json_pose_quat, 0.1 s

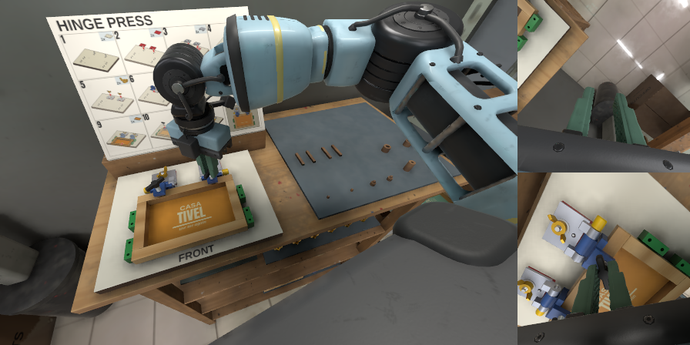R 519 -66 90, 0 0 -100, -76 -65 0, 12. L 401 308 244, 0 0 -100, -42 91 0, 25. Base. Head -26 48. Camera 199 -35 416, 60 -29 -74, -44 -90 0
{"right": {"position": [0.519, -0.066, 0.090], "rotation": [0.000, -0.907, 0.421, 0.001], "gripper": 0.012}, "left": {"position": [0.401, 0.308, 0.244], "rotation": [0.000, -0.216, 0.976, 0.002], "gripper": 0.025}, "base": [0.000, 0.000, 0.000], "head": [-0.455, 0.838]}

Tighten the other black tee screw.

{"right": {"position": [0.520, -0.066, 0.090], "rotation": [0.000, -0.817, 0.577, 0.001], "gripper": 0.027}, "head": [-0.452, 0.838]}
